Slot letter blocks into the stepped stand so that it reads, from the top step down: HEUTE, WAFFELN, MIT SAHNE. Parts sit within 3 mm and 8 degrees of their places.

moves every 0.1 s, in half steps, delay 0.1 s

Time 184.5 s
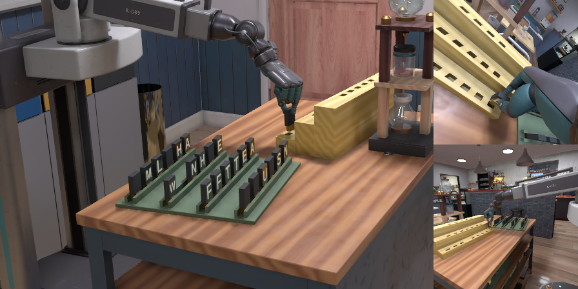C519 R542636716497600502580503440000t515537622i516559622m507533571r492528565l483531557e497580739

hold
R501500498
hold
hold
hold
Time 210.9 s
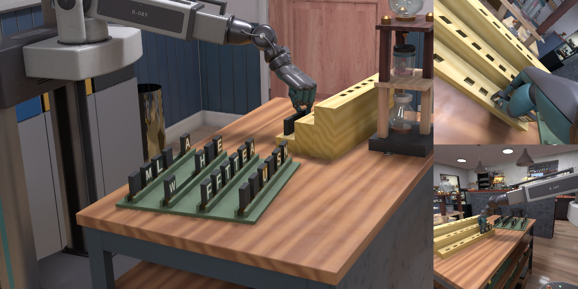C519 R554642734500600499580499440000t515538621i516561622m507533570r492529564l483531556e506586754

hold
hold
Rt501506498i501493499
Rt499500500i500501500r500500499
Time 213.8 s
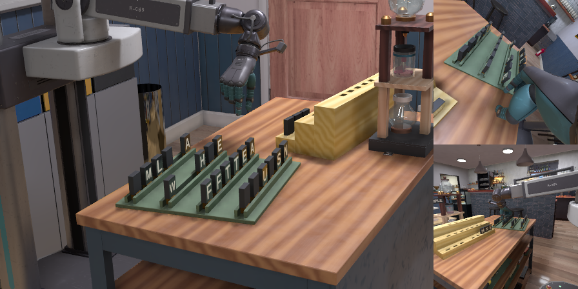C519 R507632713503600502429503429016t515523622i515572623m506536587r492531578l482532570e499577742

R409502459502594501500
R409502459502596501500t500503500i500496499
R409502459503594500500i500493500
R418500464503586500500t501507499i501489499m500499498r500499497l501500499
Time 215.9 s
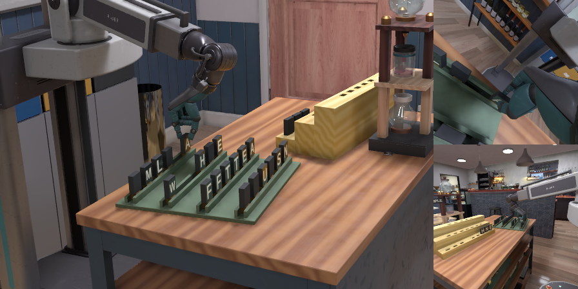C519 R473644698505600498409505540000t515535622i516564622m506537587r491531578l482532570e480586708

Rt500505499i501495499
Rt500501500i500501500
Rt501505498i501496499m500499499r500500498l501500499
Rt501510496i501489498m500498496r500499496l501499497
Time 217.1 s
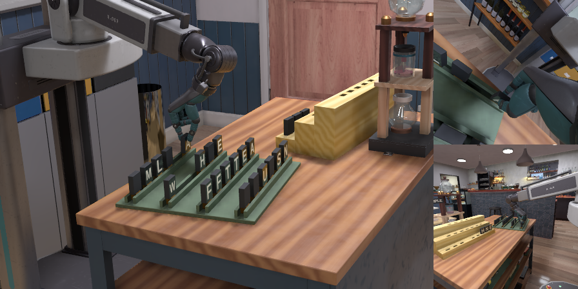C519 R473644698505600498409505540000t515538622i516560622m507533577r492529569l484530560e480586708

R502494501m500499496r500499496
R502482501m500499496r500500496l500501499
R503456500499498502500
R508430503500492500500m500500497r500500497l500501499
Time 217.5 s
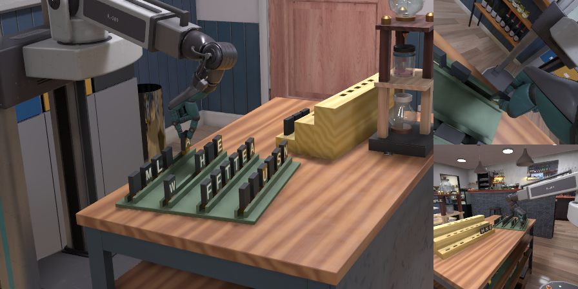C519 R473640698505600498408505540000t515538622i516560622m507532573r492528566l483530558e480583709

R522408510496476495500
R540404520493458493500
R566420531496438499500m500501498r500501498
R587444539501422506500
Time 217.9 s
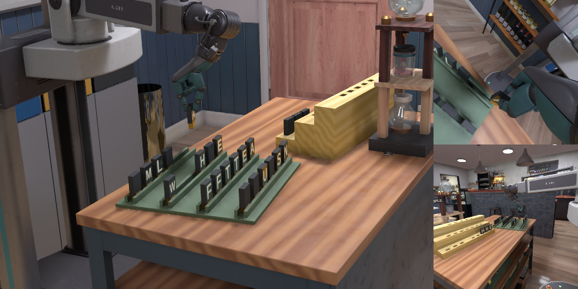C519 R481621702508600497401509512000t515538622i516560622m507532571r492528565l483531557e485567719

R600472545501412508500
R605490549501404508500
R605500549501402506500
R607500550499400502500
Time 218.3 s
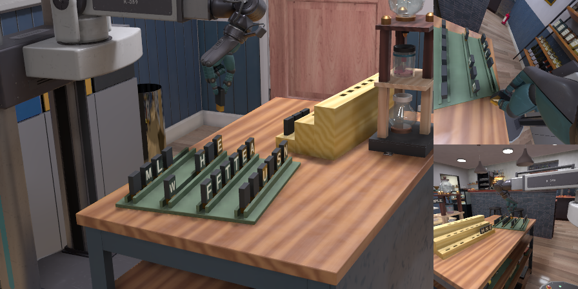C519 R502617713503600502415503448000t515538622i516560622m507533570r492529564l483531557e499565739

R608502551497400500500
R605502549497402500500
R605500549500400500500
R605500549500400497500
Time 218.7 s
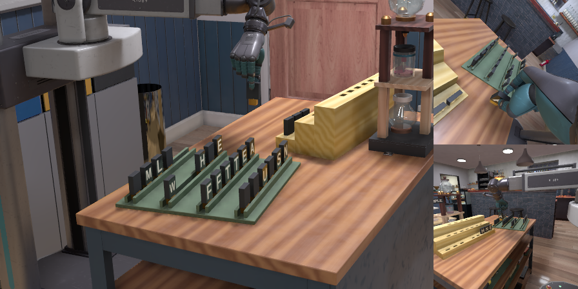C519 R524617724499600502472502404000t515538622i516560622m507533570r492529564l483531557e505565757

R605500552500400497500
R605502552500400497500
R603502548500402497500
R596508545498408496500
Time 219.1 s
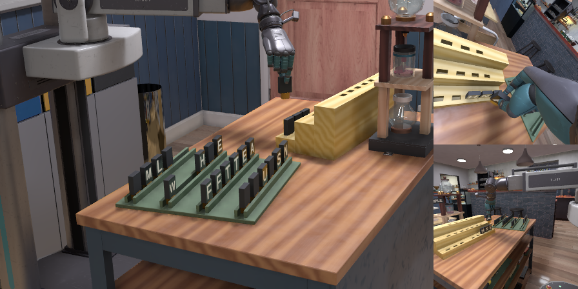C519 R546617735498600501542501409000t515538622i516560622m507533570r492529564l483531557e507565763

R581530537499422494500
R564554527501438496500
R540572516502460497500
R521578508502480497500
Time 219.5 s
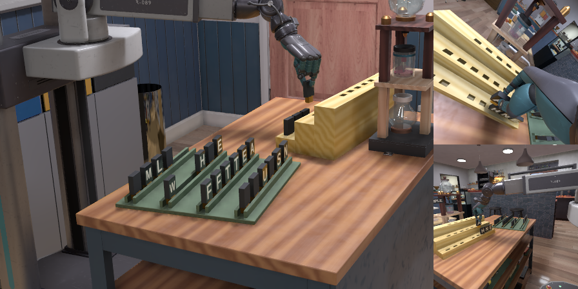C519 R560627742499600499578500437000t515538622i516560622m507533570r492529564l483531557e512574761

R509560501501492498500
R501534498
R500514497
hold
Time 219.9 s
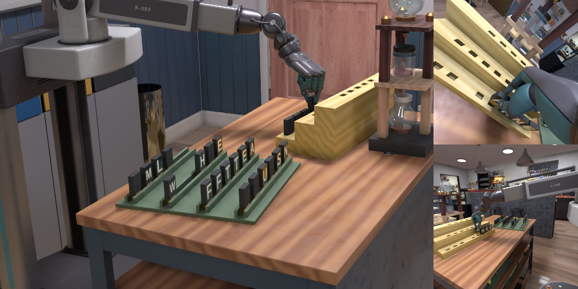C519 R561636742500600500580500440000t515538622i516560622m507533570r492529564l483531557e512581761

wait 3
R498500499
R494500501
R494504501
R497508500
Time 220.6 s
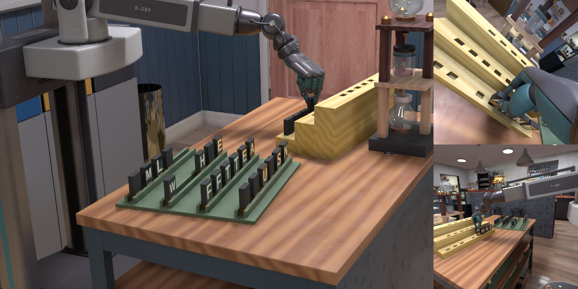C519 R560636743500600500580500440000t515538622i516560622m507533570r492529564l483531557e511581761

R500510500
R501512498
R501512498
R501512496
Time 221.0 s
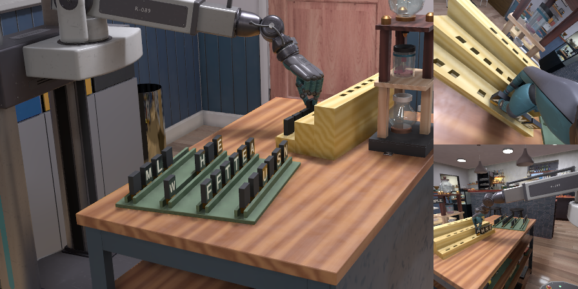C519 R560638743500600500580500440000t515538622i516560622m507533570r492529564l483531557e512583761

R501512496
R502512497
R501510498
R501510498
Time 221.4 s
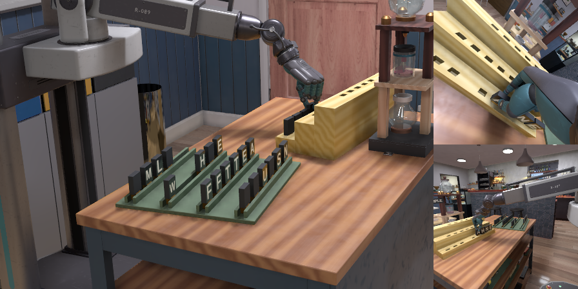C519 R560641742500600500580500440000t515538622i516560622m507533570r492529564l483531557e512585761

R500510497
R500508497
hold
R501500498
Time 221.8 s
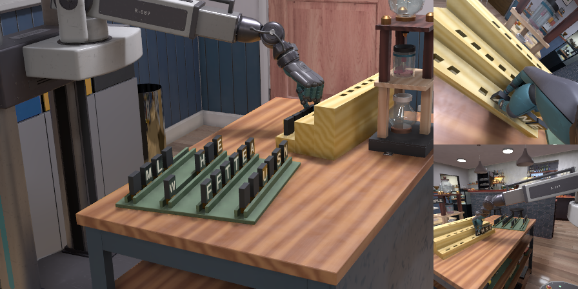C519 R560642742500600500580500440000t515538622i516561622m507533570r492529564l483531557e512586761

hold
hold
hold
hold
hold
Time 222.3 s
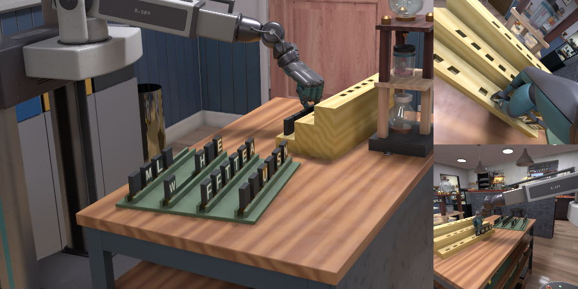C519 R560642742500600500580500440000t515538622i516561622m507533570r492529564l483531557e512586761

Rt502511496i502488497
Rt501504499i501496499
Rt500499500i500501500r500501500
Rr500500501
Rt500499500r500499500
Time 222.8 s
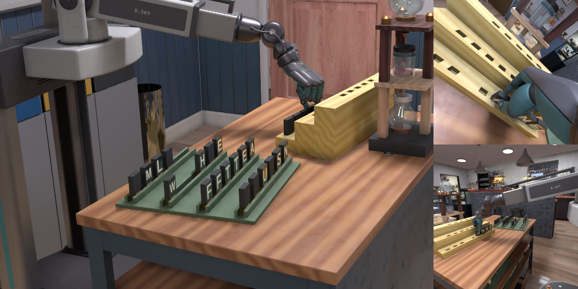C519 R560642742500600500580500440000t515537622i516563622m507533570r492530565l483531557e512586761

Rt500499500i500501500r500500499
Rt500497500i500502500r500500499
Ri500503500
Rt500497500m500500503r500500502l500500502
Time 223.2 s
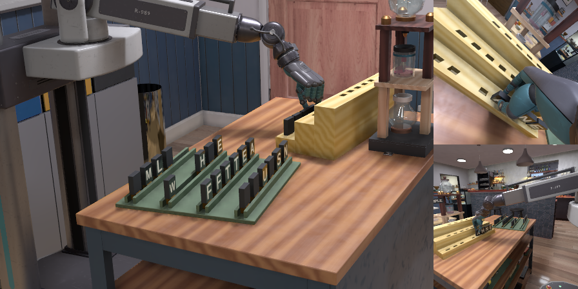C519 R560642742500600500580500440000t515534622i516564622m507533570r493529565l483531557e512586761

R501492498t500495500i499503501m500502506r499499505l499501505
R502482497t500494500i499504501m500502508r499501510l500500506
R500462493500504500500t500491500i499507500m499502511l500501509
R498446486500512500500r499502507l500501508
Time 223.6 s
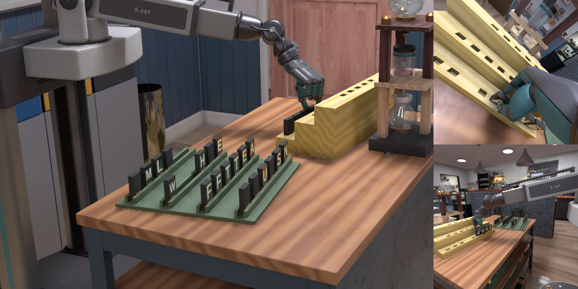C519 R561638742500600500579500439009t515528622i515569623m507535579r492529573l482531564e512583761

R489446473503526500500i500503500m500501504l500501506
R482460456503544500500m500501503r500501502
R475478434503562500500m500501503r500501501
R472494422503578500500l500500502
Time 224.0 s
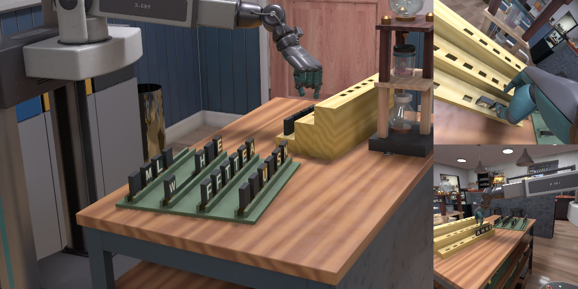C519 R557629733501600502557501418016t515523622i515573623m506536585r491531578l482532569e513575758

R469500412504588501500m500501502
R465500407503592500500
R463502406503594500500m500500501
R463502406501594498500
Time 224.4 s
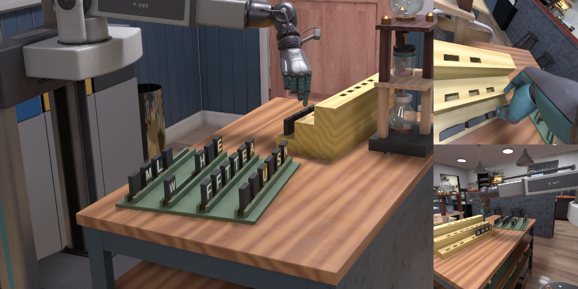C519 R550629715504600504495504400016t515523622i515572623m506537587r491532578l482532570e522575748

R465500407502594497500
R463500406502594497500
R463502406501594498500
R463502406501596498500
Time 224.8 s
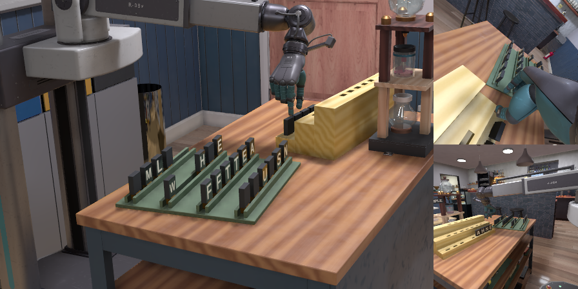C519 R542629695508600501433506426016t515523622i515572623m506536587r491532578l482532570e531574728

R465502407500596497500
R465502407500592497500t500501500i500499500
R465502407500592497500t500504500i500495500
R466502413498588499500t500504499m500500499
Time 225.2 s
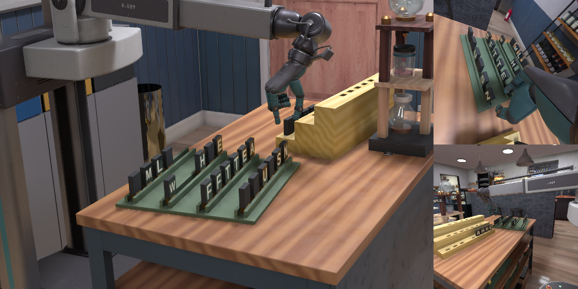C519 R535629676510599494401509486014t515524622i515571623m506536587r491532578l482532570e536574699

R472502425498578499500t500501500i500499500m499500500
R477504438498564499500i500499500
R484518457498544499500t501505499i501493499m500500499r500499498l500501500
R488532475498526499500t500500501i500499500m501500500r500500499l500501501
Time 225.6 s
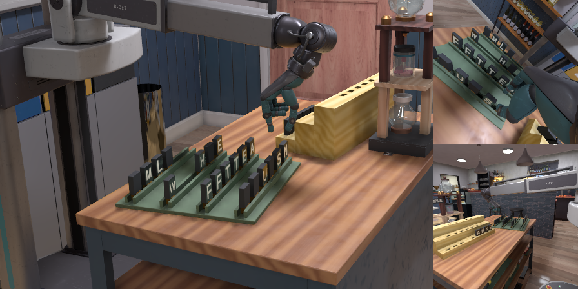C519 R530631662506599489406510533010t515527622i515567623m506536587r491532578l482532570e534576678

R495534489500512500500t500501500
R500524497m500500501
R501512498
hold
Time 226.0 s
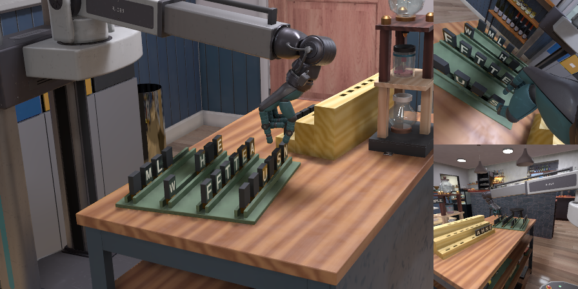C519 R529636661506599488408510538009t515528622i515567623m506536587r491532578l482533570e534581675

hold
hold
R500506500
R500516500500502500500t500501501i500497500
R500528500t500504500i501494499
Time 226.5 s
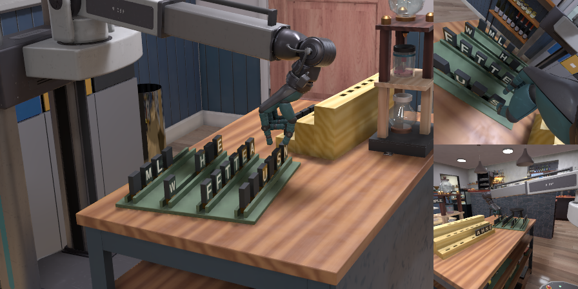C519 R529638661506599488408510538009t515528622i515567623m506536587r491532578l482533570e534582675

R498534499t500505500
R498530499t500505500
R500520500t500504500i500502500
R502510501t500504500
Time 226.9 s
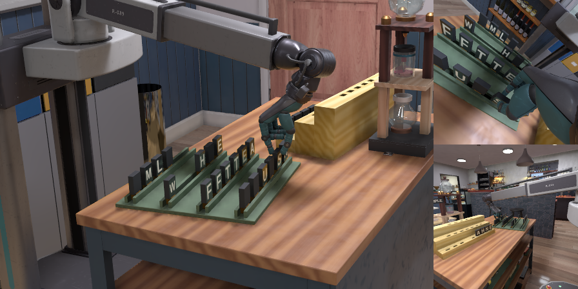C519 R529644661506599488408510538001t515534622i516562622m506536587r491532578l482533570e534587675

Rt500504500i499503501
Rt500504500i499503501
Rt500504500i500501500
Rt499504500i500497500
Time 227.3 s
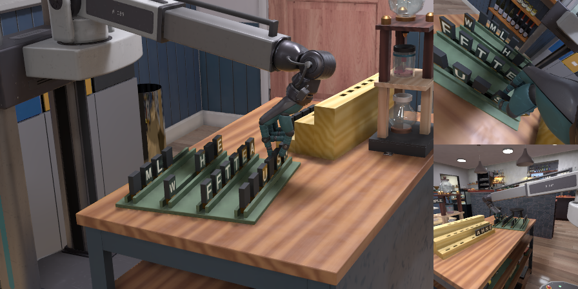C519 R529644661506599488408510538000t515538622i515566623m506536587r491532578l482533570e534588675

Rt499504500
Rt500502500i500499500
Rt500505498i500499500m500500499l501500500
Rt501511495i501493499m500498496r500499496l501499497
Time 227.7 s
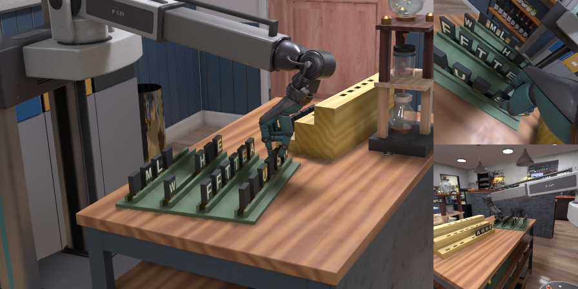C519 R529644661506599488408510538000t515539623i515565623m506537587r491532578l482533570e534588675

Rt502515493i502487497l501499496
Rm500498496r500499496l502499496
Rt501515494i502485496m500498496r500499496l502500496
Rm500498496r500499496l502500496
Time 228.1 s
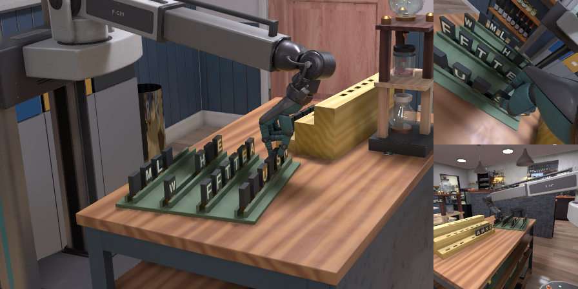C519 R529644661506599488408510538000t516541621i516564622m506536584r491531574l483531565e534588675

R501494498i502486497m501498496r500499496l501499496
R500482500m501498496r500499496l500499496
R500456503500498500500
R503430507500492500500i502487497m500499496r500499496l500500497
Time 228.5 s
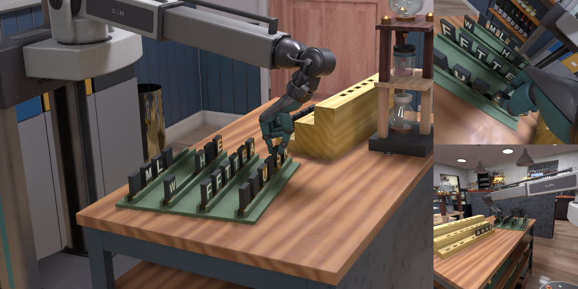C519 R529640661506599488408510538000t515540622i516563622m507535582r492529570l483530560e534584676

R508410520497478500500
R517404539497462500500t502517493m500499496r500500496l500501498
R526418564499442502500m500499496r500500496
R535444583500424503500
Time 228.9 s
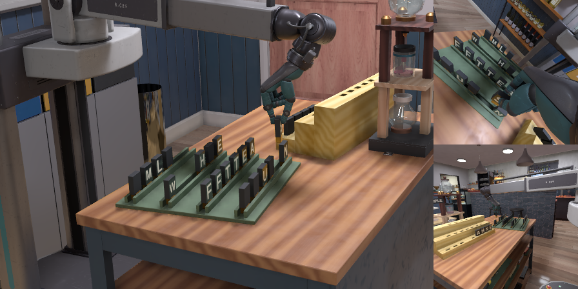C519 R532621669509599489401510512000t515540622i516563622m507534578r492529566l483531557e535567689

R540470596501412506500t502516493m500499496r500500497
R544490601499406504500m500499496r500500497l501500500
R544498604499402502500
R544500604499400502500m500499496
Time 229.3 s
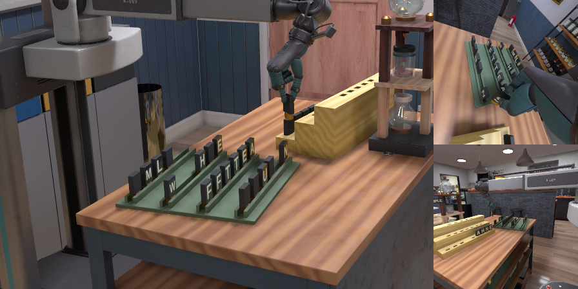C519 R541617691511599497416507446000t515540622i516563622m507533574r492529564l483531556e534564721

R544502601499402502500
R546502603499402502500m500499497
R546500603497404500500
R546500603498404499500
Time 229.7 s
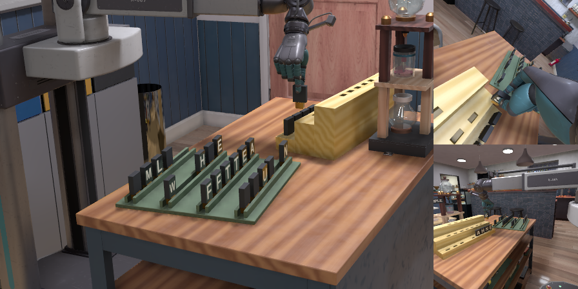C519 R551617714509600502473505404000t515540622i516563622m507532571r492529564l483531556e526565747

R544502601498402499500
R546502603498402499500
R545504600500404497500
R542510593501410498500
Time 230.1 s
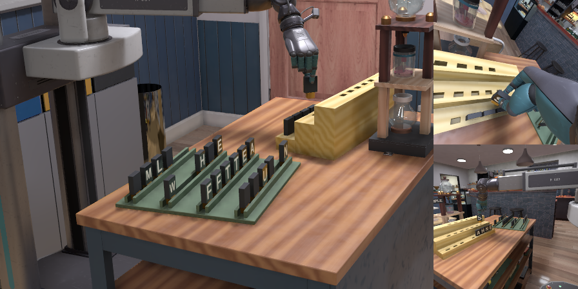C519 R560618736505600506543503410000t515540622i516563622m507532571r492529564l483531556e518565761

R535530578501424498500
R529552559502442497500
R518572534502464497500
R510578514502482497500
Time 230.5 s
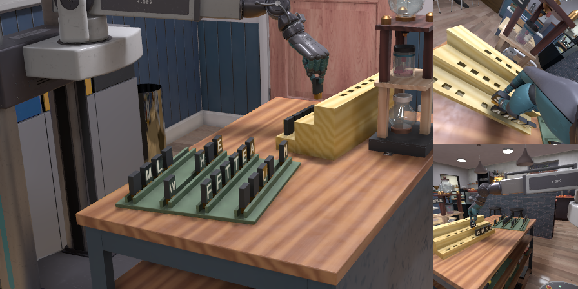C519 R566627750503600507578502437000t515540622i516563622m507532571r492529564l483531556e516574765

R505560503503494500500
R501532498
R500514497
hold
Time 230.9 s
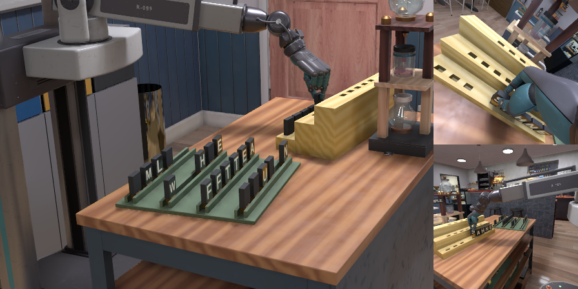C519 R566636751503600508579503439000t515540622i516563622m507532571r492529564l483531556e516581765

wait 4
R501500496
hold
R500498497
hold
R500500497
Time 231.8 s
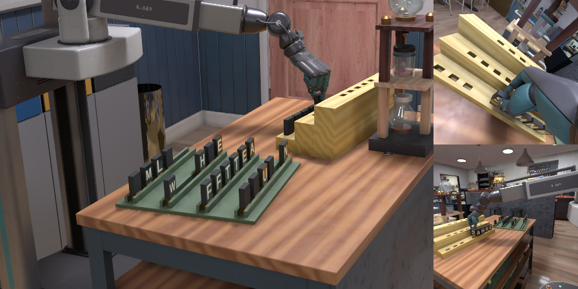C519 R566636751503600508579503439000t515540622i516563622m507532571r492529564l483531556e516581764

hold
R501504498
R500506500
R500508500
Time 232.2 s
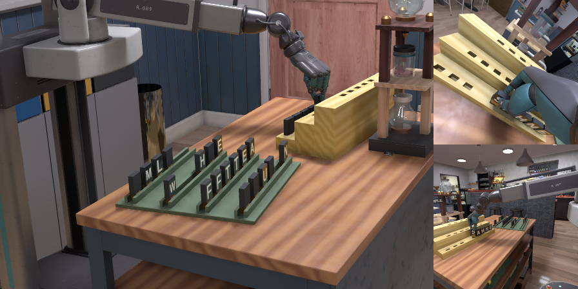C519 R566637751503600508579503439000t515540622i516563622m507532571r492529564l483531556e516581764

R501510498
R501512498
R500512497
R500510497
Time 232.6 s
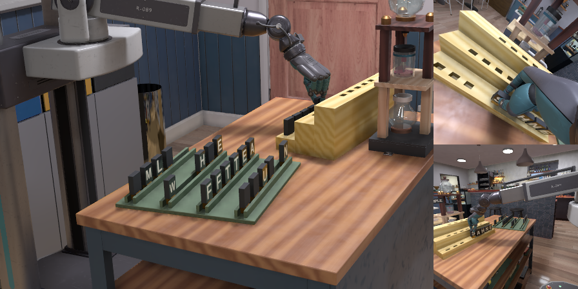C519 R566639751503600508579503439000t515540622i516563622m507532571r492529564l483531556e516583765

R500512497
R500512497
R500512497
R501510498
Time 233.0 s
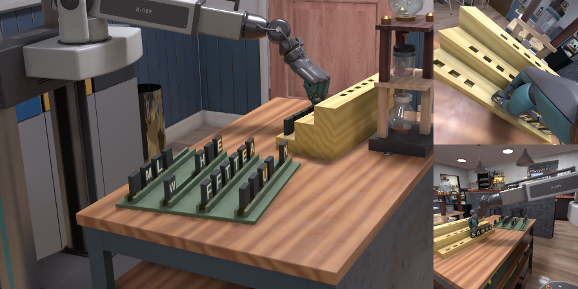C519 R566642751503600508579503439000t515540622i516563622m507532571r492529564l483531556e516585764

R501510498
hold
R501500498
hold
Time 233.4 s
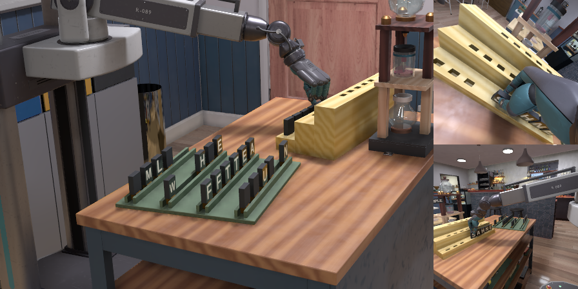C519 R566642751503600508579503439000t515540622i516563622m507532571r492529564l483531556e516586764

hold
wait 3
R500500497t501511496i501491498r500500499
Rt500503499i500497500
Rt500499500i500501500r499500500l499500500
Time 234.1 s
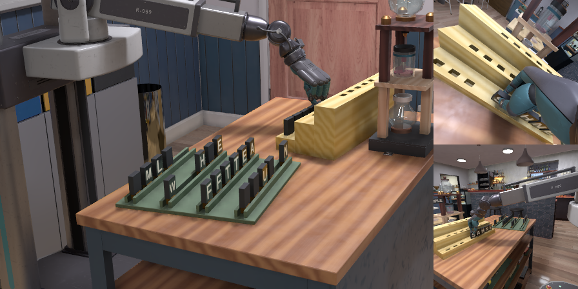C519 R566642751503600508579503439000t515540622i516563622m507532571r492529564l483531556e516586764

Rr499500500l499500500
Ri500501500r500500499l501500500
Rt500500499i500501500r501500500l501500500
Rt500497499i499503500
Rt500491499i499506500m500500505r500500503l500500505
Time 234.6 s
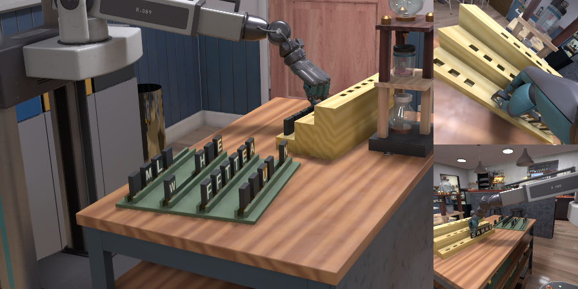C519 R566642751503600508579503439000t515538622i516565623m507532571r492529564l483531556e516586764

Rt500491500m500502511r499501506
Ri500502500m500502508l500500507
R501498498i500498500r499503506l500501509
R501490498i500497500m500501503r500502505l500500505
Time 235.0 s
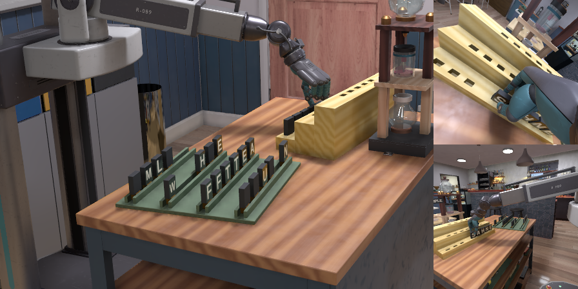C519 R566642751503600508579503439007t515529622i515569623m507534580r492529570l483531562e516586764

R499478494500502500500t500496500i500501500m500501503r500501503
R495460487500508500500t500494500i500504500m500501503r500500502l500500502
R486452475500520500500m500501503r500500502l500501502
R469464454502540501500m500501503r500500502l500501502
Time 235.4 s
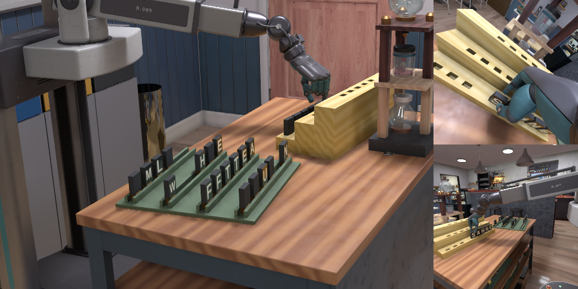C519 R566636749503600508577503436013t515525622i515570623m507535583r492531576l482531566e516580764

R452482430500560503500m500501503r500500502l500501502
R438494408500580503500l500501503
R430498395500592503500
R424500386501600506500
